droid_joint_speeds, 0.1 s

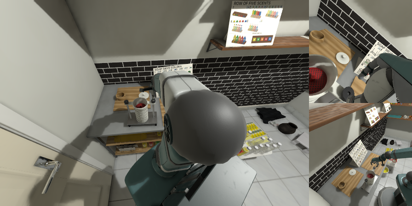R joints 32 -15 138 20 6, 393 -187 1101, 4 5 -100, 80 -60 0, 28, tips 15 17 124, 15 77 126, 6 43 74. Torso joints 649. Base. Head -39 49. Camera 0 123 1598, 51 -42 -75, -63 -77 0

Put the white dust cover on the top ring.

[-0.10, 0.57, -0.44, -0.13, -0.05, 0.71, 0.000, 0.000, 0.000, 0.000, 0.000, 0.000, 0.000, 0.000, 0.000, 0.000, 0.000, 0.000, 0.00, 0.00, 0.00]
